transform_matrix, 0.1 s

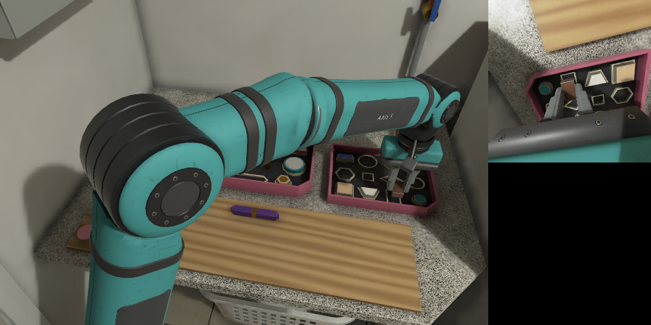R 544 -539 54, 0 0 -100, 10 100 0, 23. Camera -86 -274 678, 73 10 -68, 11 -99 -2
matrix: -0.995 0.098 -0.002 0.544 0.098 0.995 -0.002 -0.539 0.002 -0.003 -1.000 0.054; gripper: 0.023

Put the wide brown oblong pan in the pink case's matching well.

matrix: -0.995 0.097 -0.002 0.544 0.097 0.995 -0.002 -0.538 0.002 -0.002 -1.000 0.049; gripper: 0.015
